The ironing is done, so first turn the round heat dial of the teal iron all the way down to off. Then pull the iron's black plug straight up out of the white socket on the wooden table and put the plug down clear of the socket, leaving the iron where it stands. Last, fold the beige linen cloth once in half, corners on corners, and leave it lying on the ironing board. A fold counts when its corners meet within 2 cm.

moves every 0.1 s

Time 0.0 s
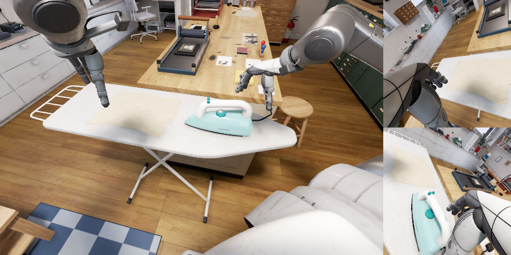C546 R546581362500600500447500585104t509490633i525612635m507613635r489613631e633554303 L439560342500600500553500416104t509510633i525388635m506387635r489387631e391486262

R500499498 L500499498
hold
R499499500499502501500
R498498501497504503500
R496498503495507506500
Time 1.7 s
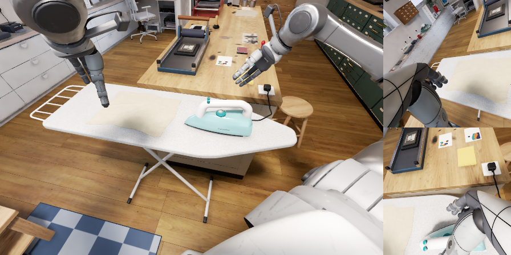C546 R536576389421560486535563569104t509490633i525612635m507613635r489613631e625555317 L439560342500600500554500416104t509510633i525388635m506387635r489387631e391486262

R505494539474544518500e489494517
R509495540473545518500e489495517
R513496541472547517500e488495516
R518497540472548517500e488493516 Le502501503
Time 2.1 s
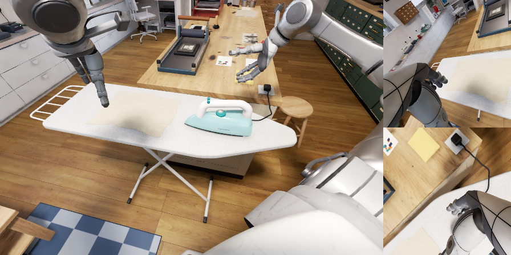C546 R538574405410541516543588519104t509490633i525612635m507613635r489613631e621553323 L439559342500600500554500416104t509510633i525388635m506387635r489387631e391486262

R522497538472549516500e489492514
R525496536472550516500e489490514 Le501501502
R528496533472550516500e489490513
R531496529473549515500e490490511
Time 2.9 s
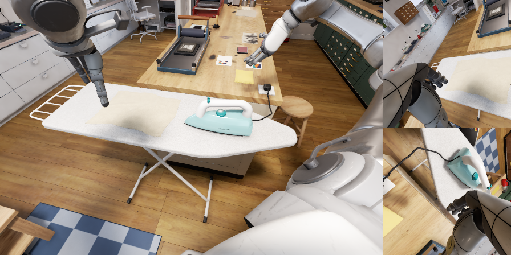C546 R567571434472555579453563439104t509490633i525612635m507613635r489613631e613543332 L439559342500600500554500416104t509510633i525388635m506387635r489387631e391486261

R532489510478544516500e492491508
R530489507480541515500e493490506
R529488504481539515500e494492504
R526486502483537514500e494492506
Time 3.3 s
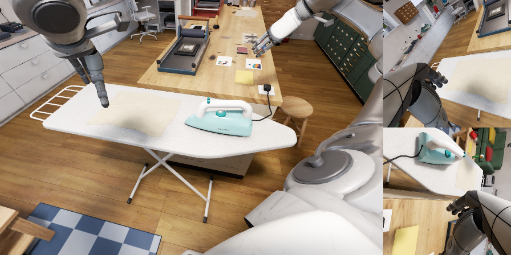C546 R580568437501574567412533465104t509490633i525612635m507613635r489613631e611539334 L439560342500600500554500416104t509510633i525388635m506387635r489387631e391486262

R524486501485534514500e495493504
R522486500487530513500e495494504
R520486499488527512500e495495503
R517486498490524511500e496495504
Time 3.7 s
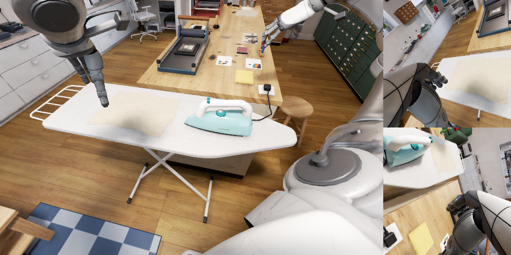C546 R589563438510587549401512500104t509490633i525612635m507613635r489613631e609535334 L439559342500600500554500416104t509510633i525388635m506387635r489387631e391486262

R514488498491521510500e496496503
R511490498493517508500
R508491498495513507500
R506493498497509505500
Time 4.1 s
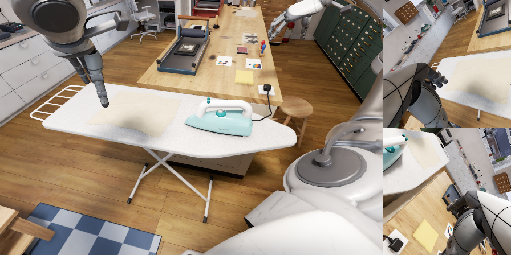C546 R594560437510592538402501522104t509490633i525612635m507613635r489613631e609534335 L439559342500600500554500416104t509510633i525388635m506387635r489387631e391486262

R504496497498506503500
R502498497
hold
hold
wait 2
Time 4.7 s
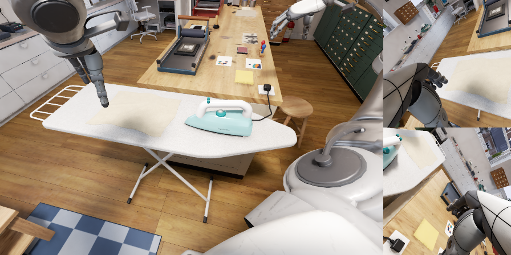C546 R595559437509593536403500525104t509490633i525612635m507613635r489613631e609533334 L439559342500600500554500416104t509510633i525388635m506387635r489387631e391486262

R499498497
R499498496
R499498496
R499498496
hold
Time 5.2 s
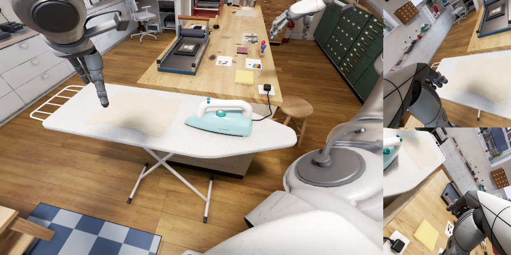C546 R594559436509593536403500525104t509490633i525612635m507613635r489613631e610533334 L439559342500600500554500416104t509510633i525388635m506387635r489387631e391486262

hold
hold
L502501498500500498500
L507504495499499494500
L516508490498497487500e493508502
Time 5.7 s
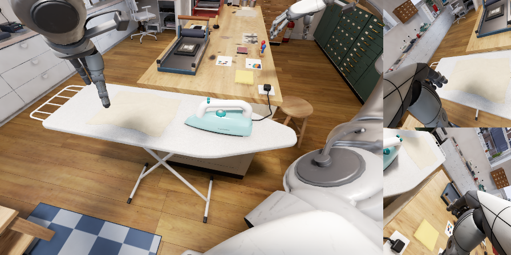C546 R594559436509593536403500525104t509490633i525612635m507613635r489613631e610533334 L440560341503600499554498416104t509510633i525388635m506387635r489387631e390487262

L527511484497495479500e489511501
L537511478495493471500e485515501
L545508473493490464500e481520500
L551501470490486457500e477524498
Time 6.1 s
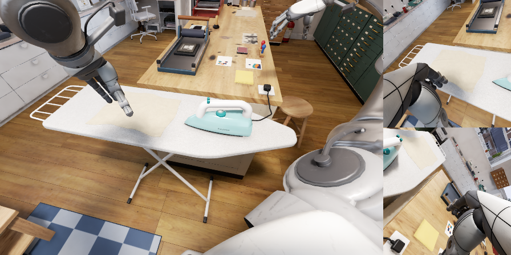C546 R594559436509593536403500525104t509490633i525612635m507613635r489613631e610533334 L456565333540592495556472422104t509510633i525388635m506387635r489387631e384492261

L554491468486481451500e474529497
L553477469480476446500e471532495
L547464472474471442500e470536492
L535453479469467439500e468539488
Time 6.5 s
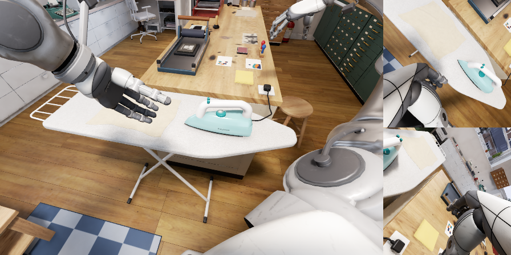C546 R595559436509593536403500525104t509490633i525612635m507613635r489613631e610533334 L478557323586550498542426447104t509510633i525388635m506387635r489387631e374502258

L519446489462463438500e468543486
L503444501455461438500e470543486
L490448515449460438500e477542490
L484457530445460439500
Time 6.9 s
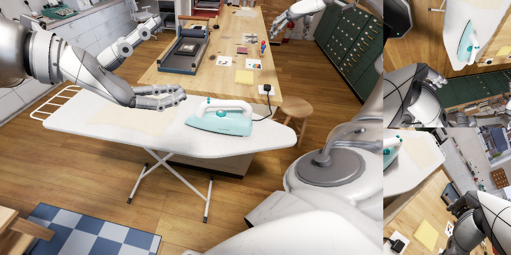C546 R595559436509593536403500525104t509490633i525612635m507613635r489613631e610533334 L484530324583476551465407512104t509510633i525388635m506387635r489387631e363516252

L485472542441461441500
L489488548439463444500
L492506546439465447500
L494522538439466450500
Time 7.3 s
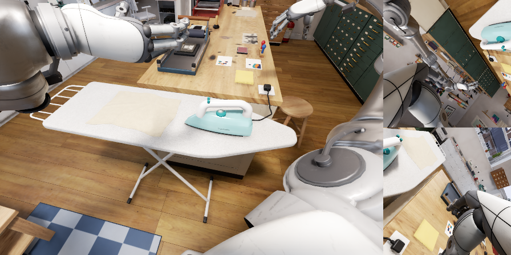C546 R595559437509593536403500525104t509490633i525612635m507613635r489613631e610533334 L477524343532492594408472528104t509510633i525388635m506387635r489387631e365524259

L495536527441466455500
L496545515444466460500
L499550504448466466500
L501552495452468472500
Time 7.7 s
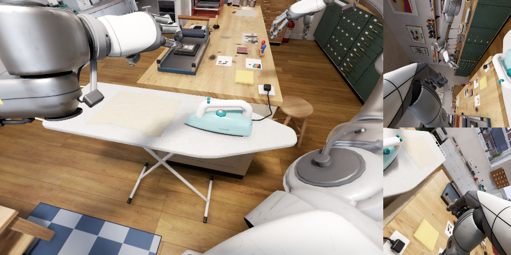C546 R595559436510593536403500525104t509490633i525612635m507613635r489613631e610533334 L474545352502566575414539468104t509510633i525388635m506387635r489387631e371529270

L502549488457470478500e518512521
L502544483463472484500e517511519
L502538480468475489500e515507516
L502530479474478492500e515505514
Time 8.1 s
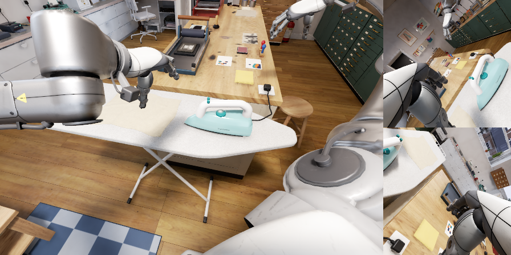C546 R595559436509593536403500525104t509490633i525612635m507613635r489613631e610533333 L475563346501593535442530424104t509510633i525388635m506387635r489387631e377534276

L502523481480483495500e511506511
L501516485486488497500
L500510490491493499500
L499504494496496500500
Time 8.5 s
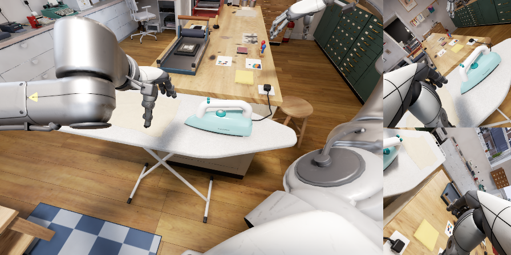C546 R594559436509593536403500525104t509490633i525612635m507613635r489613631e610533333 L475573339504600509463510408104t509510633i525388635m506387635r489387631e380535279

hold
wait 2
L500499499
hold
L500498498
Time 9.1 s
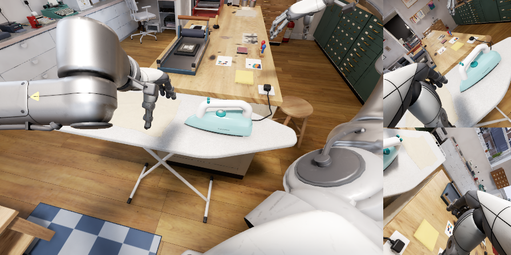C546 R594559436509593536403500525104t509490633i525612635m507613635r489613631e610533333 L475574338503600508464509407104t509510633i525388635m506387635r489387631e380535279

hold
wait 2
Lt500499500i500499500
Lt503481504i501490496m500494500r500499500
Lt508450504i502479490m500481497r499489497
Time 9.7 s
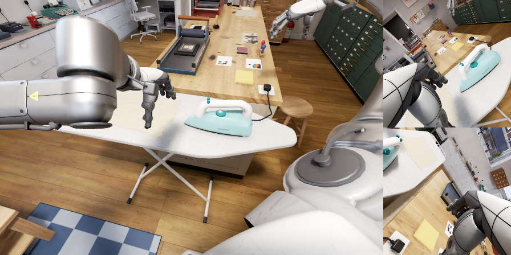C546 R594559436509593536403500525104t509490633i525612635m507613635r489613631e610533333 L475573338503600508464509407103t509505634i525386634m506386635r489387631e380535279

Lt515417489i503465477m499464488r496477490
Lt518408466i503468475m498459479r494470484
Li502481483m498474484r494474484
Lt507470477m499488490r496481485
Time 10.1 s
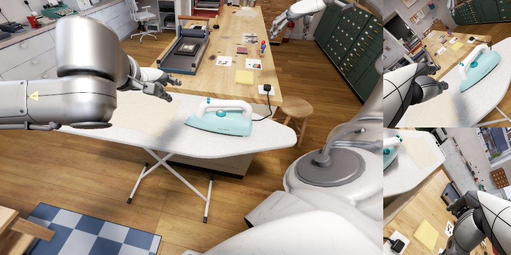C546 R594559436509593536403500525104t509490633i525612635m507613635r489613631e610533333 L475573338503600508464509407045t528406612i529348609m505341617r483354616e380535279

Li500497496m500493493
Lt501496495r499496495
Lt498507506m501514511r503511509
Lt497516509i500499499m502523519r506522518
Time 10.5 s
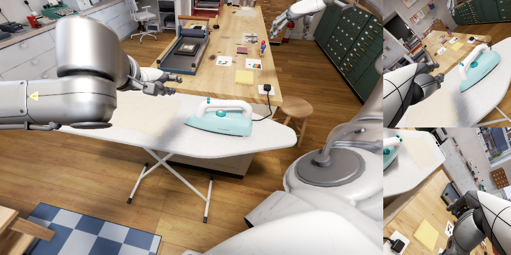C546 R594559436509593536403500525104t509490633i525612635m507613635r489613631e610533334 L475573338503600508464509407040t530398604i529346605m505339614r482348610e380535279

Lt495523516m502524518r506523517
Lt494529518m502526513r504525513
Lt492537520m501527511r501526510
Lt492539515m502528508r499527508
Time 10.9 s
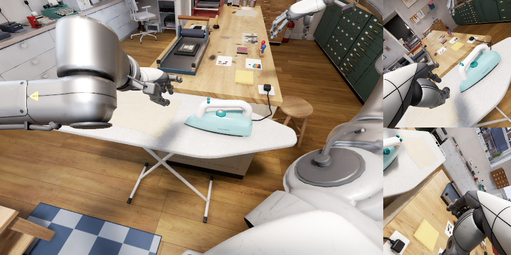C546 R594559436509593536403500525104t509490633i525612635m507613635r489613631e610533333 L475573338503600508464509407056t522432626i529345605m507375637r488381631e380535279

Lt493538510m499528505r497527505
Lt493538505m497529502r497528502
Lt494538500m497528499r499527499
Lt495529498m499528496r501526496
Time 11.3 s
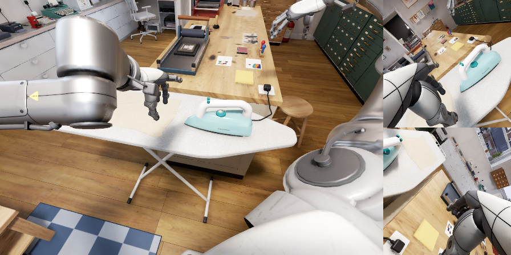C546 R594559436509593536403500525104t509490633i525612635m507613635r489613631e610533333 L475573338503600508464509407086t513481636i529345605m505412641r484418635e380535279

Lm500527493r503525493
Lm500525490r503524490
Lm500524488r503523488
R500503499t500502501i500498501m500498500r500498500 L502502498m500522485r502521486
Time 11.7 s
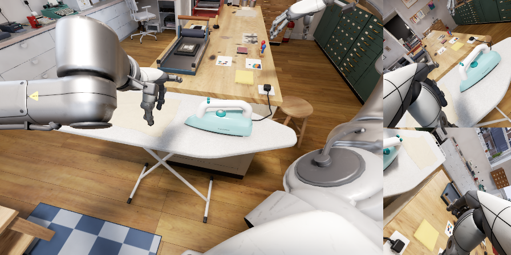C546 R594559436509593536403500525104t509490633i525612635m507613635r489613631e610533334 L475573338503600508464509407087t511497634i529345605m505442632r488446626e380535279

R501515502t501505501i500494501m500494500r500494500 L510513498m500520484r502519484
R502531506t501508500i500491500m500491500r500491500 L519526498m500515484r502515484
R503547511t502510500i500492499m500490500r500490500 L529539499m500509487r501509486
R504557514t502510500m500489500r500490500 L535547500m500504490r500504489
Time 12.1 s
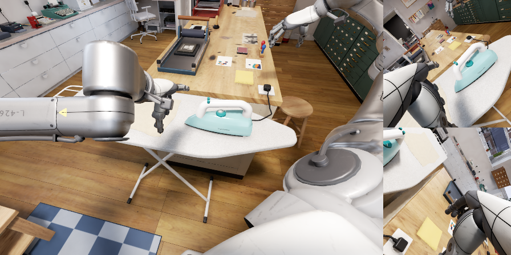C546 R595568439509593536403500525091t510497634i525603637m506605635r489605631e609538336 L481580338503600508464509407075t511498634i529345605m505467612r491470606e386542285

R504561514t502510500i500495499m500489500r500490500 L538551502m500501491r500501491
R504561514t502510500i500493500m500489500r500489500 L536552505m500500492r500500492
R503559513t501504500m500495500r500495500 L532550512m500500492r500500492e534537515
R502554511t501504500i500494500m500496500r500496500 L527545517m500499492r500499492e530531511
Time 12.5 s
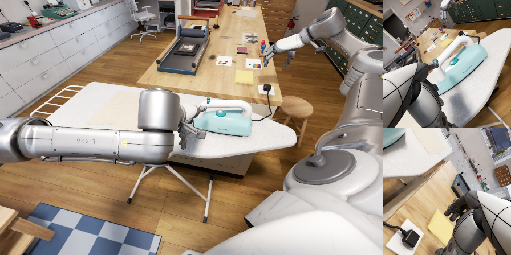C546 R597596446509593536403499525066t512510634i525594635m506591635r489591631e603552341 L497604341503600508464508407074t511498634i529345605m505469598r490472592e399557292

R501543509i500495500r500498500 L520536517m500499492r500498492e523524507
R501530506t500507500m500497500 L513526512m500498493r500498493
R499513501t500499500i500499500m500499500 L506512506m500497493r500497493
R499502497t500499500i500499500 Lm500497493r499497493
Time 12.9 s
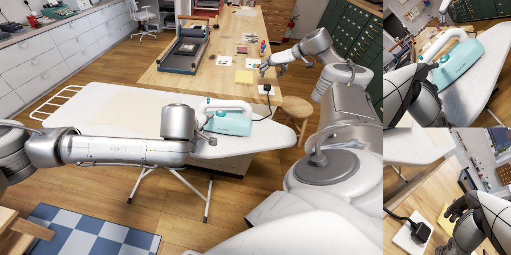C546 R598610450509593536403499525058t513514634i525589635m506588635r489590631e594561347 L503616346503600508464508407075t511498634i529345605m505467588r490470582e406565294

Rt500499500 Lm500497493r499497493
Lm500496493r499496494
Lr500497496
hold
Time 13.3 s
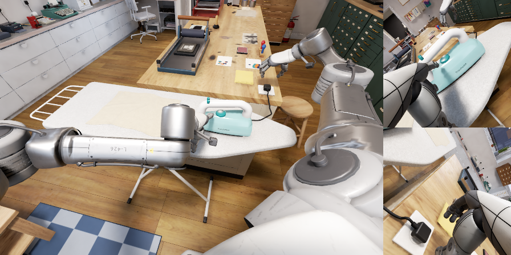C546 R598610450509593536403500525060t512513634i525589635m506588635r489590631e595561347 L503615347503600508464509407078t511498634i529345605m505462579r489465574e406565294

L499499499
L499499499
hold
hold
R499507494 L507500502
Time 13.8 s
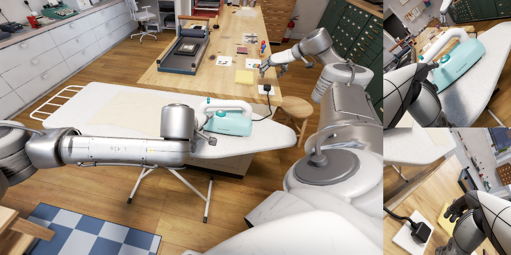C546 R598610450509593536403500525059t512513634i525589635m506588635r489590631e595561347 L503616347503600508464509407078t511498634i529345605m505462578r490464573e406565294

R498516491501499500500 L515502505
R499521490501498500500 L522503506
R500519492501498500500 L522503507
R499516493501498500500 L517503508
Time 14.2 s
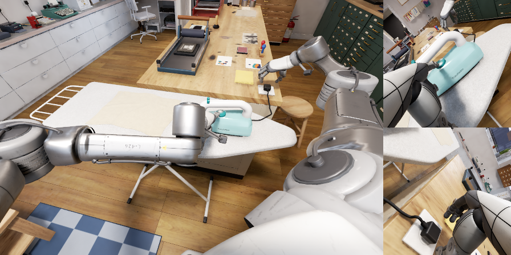C546 R598618448509592537403500523059t512513634i525589635m506588635r489590631e598565344 L510617350503600508464509407078t511498634i529345605m505462578r490464573e413566297

R498513494 L510506508500500500500
R498511495 L504511503498500500500
R498511496 L499516497497500501500
R499510497 L497521492495500502500e504505500
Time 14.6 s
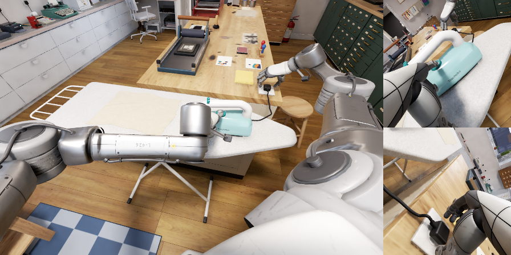C546 R598623447508592538403500522059t512513634i525589635m506588635r489590631e598568344 L513620352503600507464507407080t511498634i529341599m505462578r490464573e417568297

R499509497 L497526492493500503500e506503501
R499507498 L503522494e511503502
L509516496
L509512499493500504500
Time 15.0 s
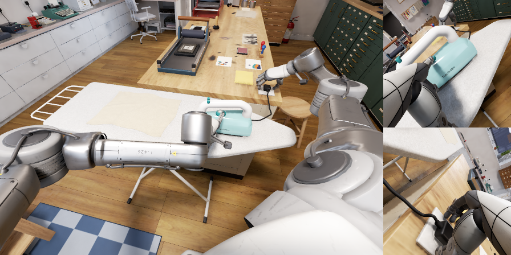C546 R598626447508592538403500522059t512513634i525589635m506588635r489590631e596571346 L515625351504600507465508407085t511498634i526332583m505462578r490464573e418571298

L506510502
L503509504
L502510505
L500510507e512489505
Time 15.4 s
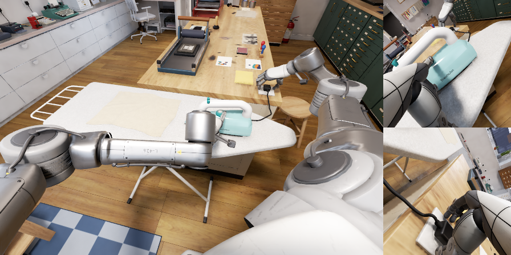C546 R598626447508592538403499522059t512513634i524589635m506588635r489590631e596571346 L517625353504600507465508407085t511498634i526331582m505462578r490464573e421571298

Ri501500500 L498510508e511484506
L496509508e510481506
L494509507e510481506
L492509507e509485505
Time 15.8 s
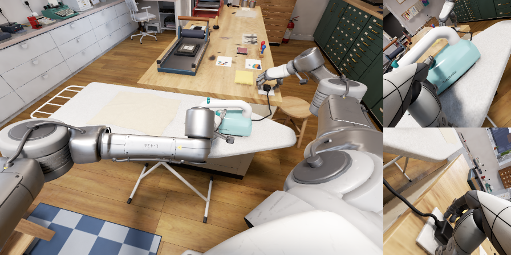C546 R598626448508592538403499522059t512513634i525589635m506588635r489590631e596570346 L517625356504600507464508407085t511498634i528331582m505462578r490464573e421567299

L491510506e506490503
L491510505
L490510503
L489510502
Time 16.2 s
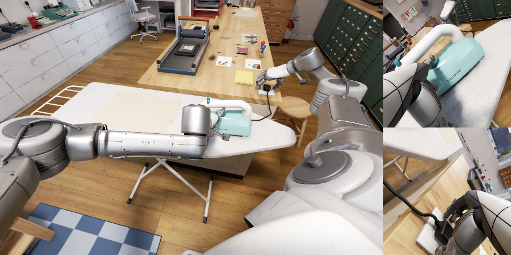C546 R598626448508592538403499522059t512513634i525589635m506588635r489590631e596570346 L514625358504600507463508407085t511498634i532331582m505462578r490464573e420566299

Ri500499501 L489510500
L489509498
L490508496
L494504493494498503500
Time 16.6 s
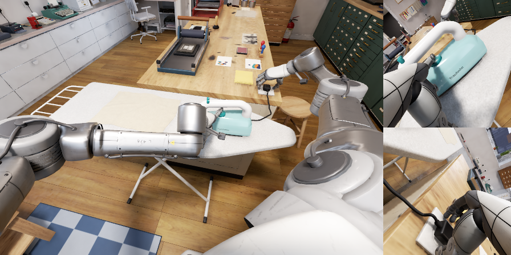C546 R598626447508592538403499522059t512513634i525589636m506588635r489590631e596570345 L511625358503600506463507407085t511498634i535331581m505462578r490464573e417565299

L498499492496498502500
L502493493498498502500
L504488494500499501500
Ri501501499 L502485492
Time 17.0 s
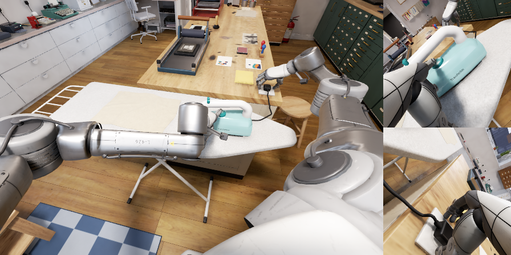C546 R598626447508592538402499522059t512513634i525588636m506588635r489590631e597570345 L512622356503600508464509407081t511498634i529338595m505462578r490464573e417564298

L497485490500500500500e496488501
L489488488
R499500497 L482491486
L478494484
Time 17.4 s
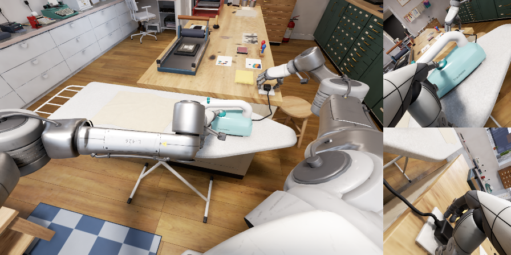C546 R598626447508592538403499522060t512513634i525589635m506588635r489590631e597570344 L509617352504600509464509407078t511498634i529345604m505462578r490464573e412561297

L478494483
L481495485
Ri500500501 L485496488
L491498493
